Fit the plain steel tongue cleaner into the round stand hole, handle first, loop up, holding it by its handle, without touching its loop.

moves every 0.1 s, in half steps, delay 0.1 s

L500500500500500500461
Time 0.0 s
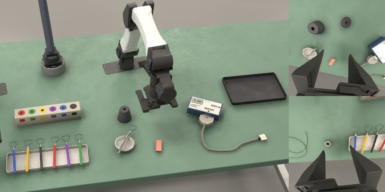C545 R376814508500600503595500530075 L518816553499600501595500530075

L492500492496506500500
L481498479492512500500
L467500467486522501500
L456502456480530501500
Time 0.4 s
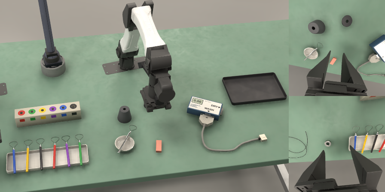C545 R376814508500600503595500530075 L516816551499600499596501526036

L450504448476536501500
L450508448474536501500
L454514450474536501500
L456518452476536501500
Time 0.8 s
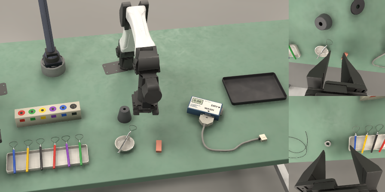C545 R376814508500600503595500530075 L508817543497599486600504507036

L458520454476538499500
L458520456474538499500
L460522458474538499500
L462526458474536501500
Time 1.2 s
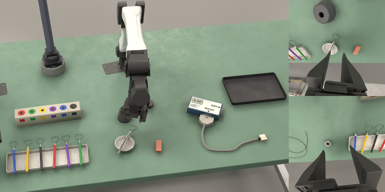C545 R376814508500600503595500530075 L501821535493596473599503484036

L467528465478534501500
L475524473482528501500
L483516483486520499500
L490508490490512500500
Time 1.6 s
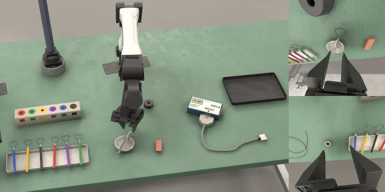C545 R376814508500600503595500530075 L496826529487592464594500466036

hold
hold
hold
L494514500500502502490
L490532498
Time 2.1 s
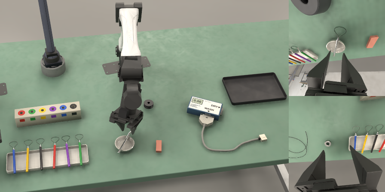C545 R376814508500600503595500530075 L496827528486591462593499463036

L486548493500500502500
L485554487
L488548490500500502500
L492538494
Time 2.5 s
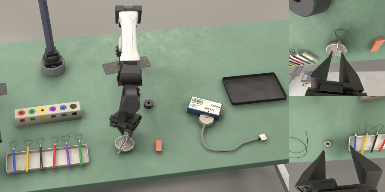C545 R376814508500600503595500530075 L494833527485591461593500463026

hold
hold
L496508500
L496508500502500500474
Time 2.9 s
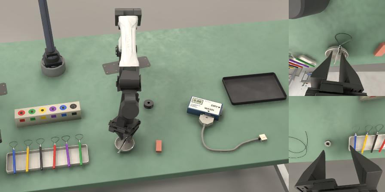C545 R376814508500600503595500530075 L493837526485591461593500463026

hold
hold
hold
hold
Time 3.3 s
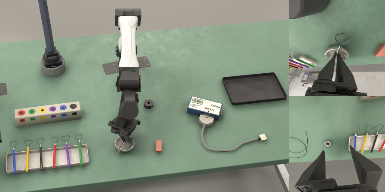C545 R376814508500600503595500530075 L493837526485591461593500463007

hold
L498476498500500500500
L498448496498500500500
L498430496
L498428498
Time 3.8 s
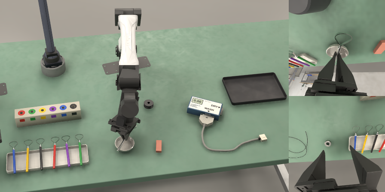C545 R376814508500600503595500530075 L493833526485591462593500463007

L498446498
L498466498
hold
hold
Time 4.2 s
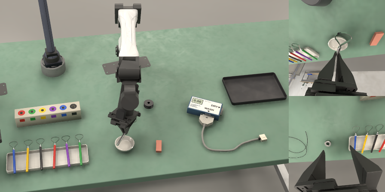C545 R376814508500600503595500530075 L493826526485591461593500463007

L504486498504492506500
L508482500507484512500
L506476502513476519500
L508476506517470523500
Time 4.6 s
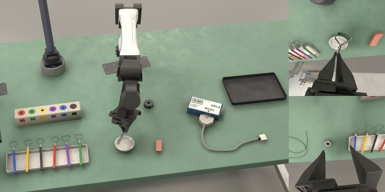C545 R376814508500600503595500530075 L494824526483591463595505468007

L506476508521468527500
L506476510521466527500
L504476510521466529500
L502474510521466527500
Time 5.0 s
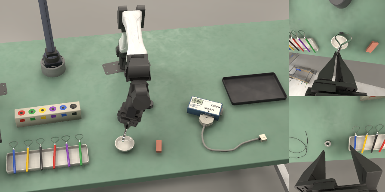C545 R376814508500600503595500530075 L495820528476592470597521488007

L502474508521468527500
L502476508521468527500
L504478508521466529500
L504480510521466529500
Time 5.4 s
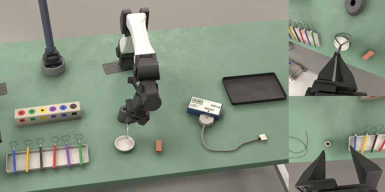C545 R376814508500600503595500530075 L495816530467591475593536510007

L504480510521466527500
L504482510521466527500
L504482510521466527500
L506484510521466529500
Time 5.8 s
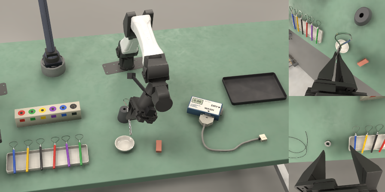C545 R376814508500600503595500530075 L496813532457588479582547533007

L506486510523466529500
L506490510523466529500
L503492512523466527500
L503490512521468527500
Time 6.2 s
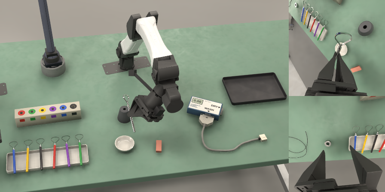C545 R376814508500600503595500530075 L497811534448583480565554554007

L503490512523468527500
L504488510521468529500
L504486510521466529500
L503488512521466529500
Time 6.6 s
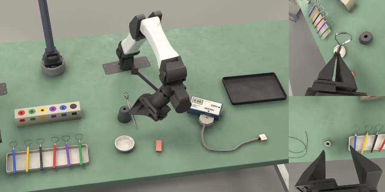C545 R376814508500600503595500530075 L498809535439577480545554571007

L503486512521468527500
L506486510521468527500
L506486508519468527500
L504488510521466527500
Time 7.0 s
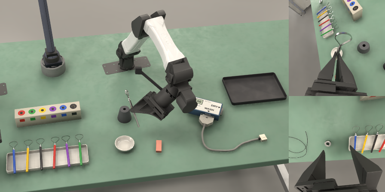C545 R376814508500600503595500530075 L499808537432569477521549584007

L504490510521466527500
L504492508521468527500
L504492508521468529500
L504492508521468529500
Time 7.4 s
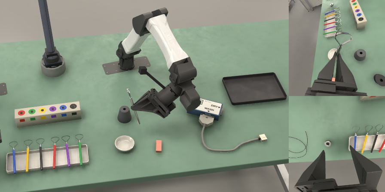C545 R376814508500600503595500530075 L500807539426562472497539592007

L504490508521468529500
L506490508521468527500
L506490506521468529500
L506492506521468529500
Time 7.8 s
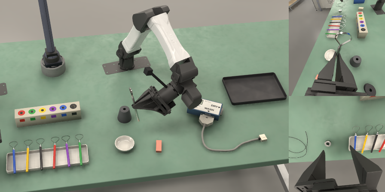C545 R376814508500600503595500530075 L500807540423554466475524594007

L506492506521468529500
L504492506521468527500
L504492506519472525500
L502494504513478521500
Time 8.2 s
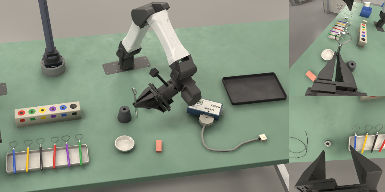C545 R376814508500600503595500530075 L501806541422546458455506589007

L502494502507486514500
hold
L502494500
L502494500500498502500
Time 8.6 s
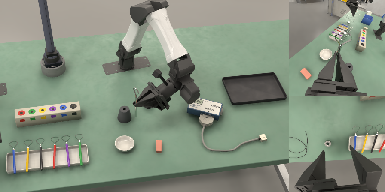C545 R376814508500600503595500530075 L501806542422543454449498586007

hold
hold
L493494516
L483496533
L470498553
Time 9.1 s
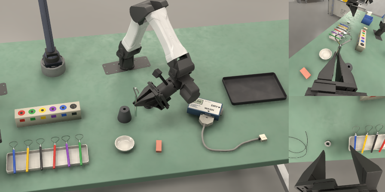C545 R376814508500600503595500530075 L501806543422543454448497585007

L463500563
L461506562498498502500
L464514555
L472518539
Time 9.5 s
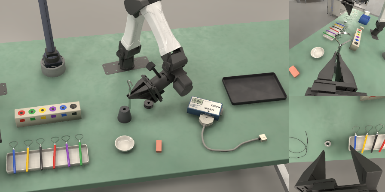C545 R376814508500600503595500530075 L495807553422543454448497585007

L481516523
L492510512
hold
L498498502
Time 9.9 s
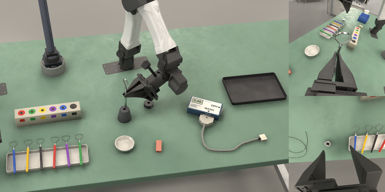C545 R376814508500600503595500530075 L492811557422543454448497585007

L498496500
hold
L502496500
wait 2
L494502498498500502500
L492510498
L492514498500500502500
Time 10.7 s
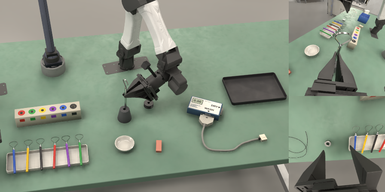C545 R376814508500600503595500530075 L491811557422542454448497585007

L494516498
L496522498
L498530498
L498540500
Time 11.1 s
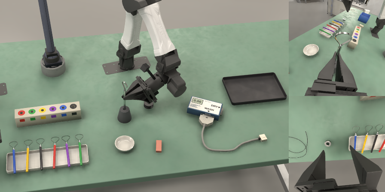C545 R376814508500600503595500530075 L491814557422542454448497585007

L498544500
L498542502
L500540502
L498534500
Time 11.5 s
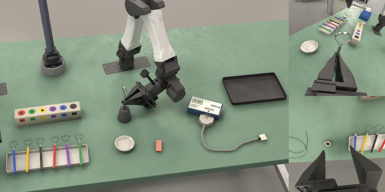C545 R376814508500600503595500530075 L491821557422542453448497585007

L498528500
hold
hold
hold
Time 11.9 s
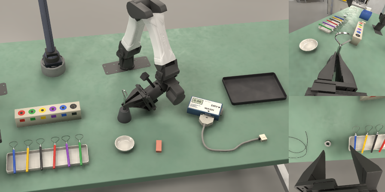C545 R376814508500600503595500530075 L491824557422541453448497585007

L498516502500500500527
hold
hold
L498518506
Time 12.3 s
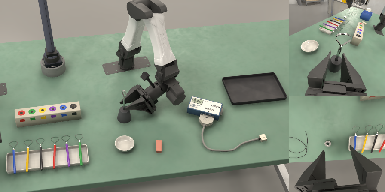C545 R376814508500600503595500530075 L491824556422540452447499585034

L502516506508502498540
L517510515506502498540
L539498524504502494520
L561474533
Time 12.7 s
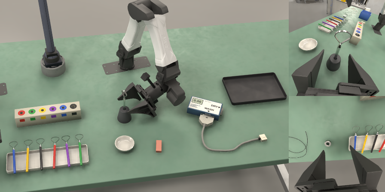C545 R376814508500600503595500530075 L492824558421541454448496585074

L566454539
L558448538500500500500
L545452534
L527468521
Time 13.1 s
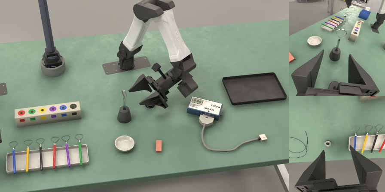C545 R376814508500600503595500530075 L503817564422542453447498585075

hold
L506494504
hold
hold
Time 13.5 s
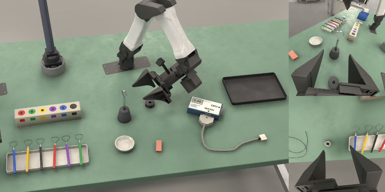C545 R376814508500600503595500530075 L505814566422542453447497585075

hold
hold
hold
hold
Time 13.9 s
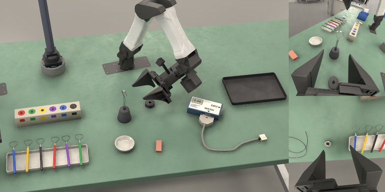C545 R376814508500600503595500530075 L505814566422542453447497585075

hold
hold
hold
hold
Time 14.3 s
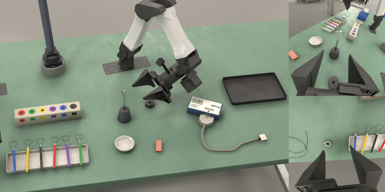C545 R376814508500600503595500530075 L505814566422542453447497585075

done
